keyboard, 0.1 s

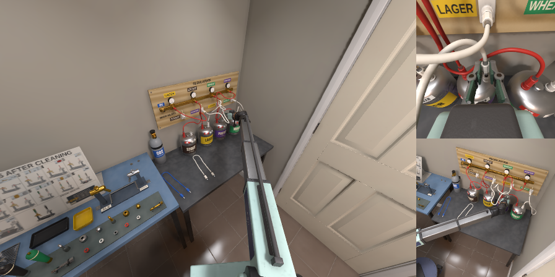R 145 614 1133, -58 33 74, 79 -1 62, 15. Head -4 38. Camera 865, 0 62 79, 100 0 0

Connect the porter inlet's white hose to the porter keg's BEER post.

> a1 f1 w1 x15
